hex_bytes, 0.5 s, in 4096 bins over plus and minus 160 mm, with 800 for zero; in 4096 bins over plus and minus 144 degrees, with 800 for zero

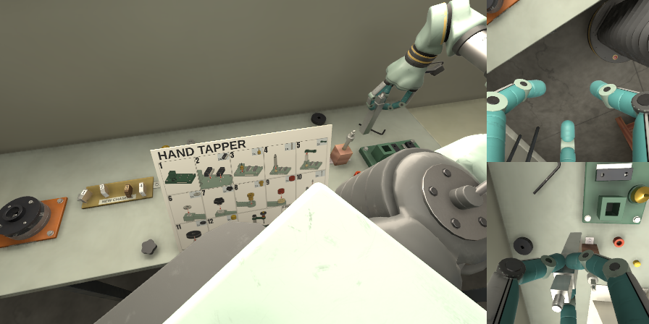R 414 453 539, -5 99 9, -33 7 -94, 16, tips 0 -12 144, 8 1 143, -23 15 146. L -449 332 -4, 0 100 0, 98 0 19, 59, tips 0 37 146, 32 -18 147, -33 -19 147. Base. Head -42 54. Camera 651, 0 81 59, 100 0 0

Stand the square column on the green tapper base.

B0E97681A80F7EE823FD38008008008008008008008008007FA80080080080080095D800800800800800800800800800800800800800800
